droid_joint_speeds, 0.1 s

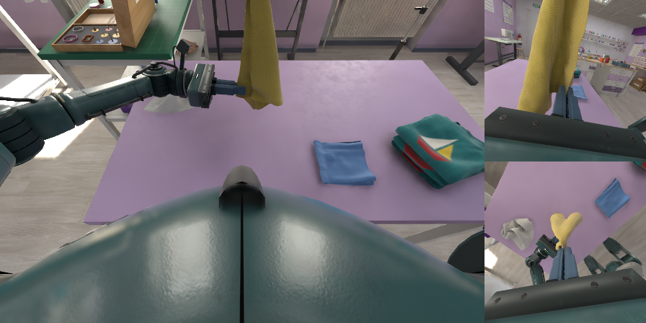R joints 122 1 -96 46 -63 107 82, 524 -22 1223, 1 0 -100, -58 -82 -1, 2. L joints 67 33 -84 73 -11 55 -104, 519 2 991, -8 -100 -5, -100 8 -1, 2. Torso joints 395. Base. Head 0 57. Camera 99 0 1309, 54 0 -84, 0 -100 0

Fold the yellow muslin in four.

[-0.01, 0.07, 0.03, 0.08, -0.03, 0.00, -0.26, 1.00, -0.01, 0.06, 0.01, 0.01, 0.00, 0.05, 0.00, 1.00, 0.000, 0.000, 0.000, 0.00, 0.00, 0.00]
